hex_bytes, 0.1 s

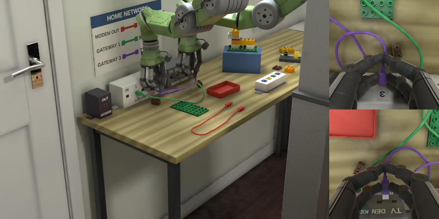R 85 679 1821, 2 100 -2, -68 0 -73, 0, tips 18 -5 148, 18 7 146, -18 14 146, -18 -10 145. L -50 703 1739, 7 100 -6, -66 0 -75, 0, tips 18 3 146, 18 -6 148, -18 -14 146, -18 10 145. Base. Camera 756, -1 42 91, 100 2 0

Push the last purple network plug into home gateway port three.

800800800800800800FFF80080080080080080080080080080080080081480E80D800800800FFF8028248188007E38318007E2826800824835800800800
